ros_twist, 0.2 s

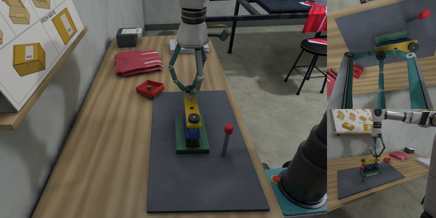R 513 -70 160, 0 0 -100, 72 69 0, 25, tips 0 -21 199, 16 8 198, -16 8 198. Camera 625 473 542, -4 -77 -64, -100 8 -4

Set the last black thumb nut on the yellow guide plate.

twist: {linear: {x: -0.001, y: -0.003, z: -0.020}, angular: {x: 0.00, y: 0.00, z: 0.00}}
gripper: {position: 0.010}
thumb: {thumb_x: 0.000, thumb_y: 0.000, thumb_z: 0.000}
index: {index_x: 0.000, index_y: 0.000, index_z: 0.000}
middle: {middle_x: 0.000, middle_y: 0.000, middle_z: 0.000}
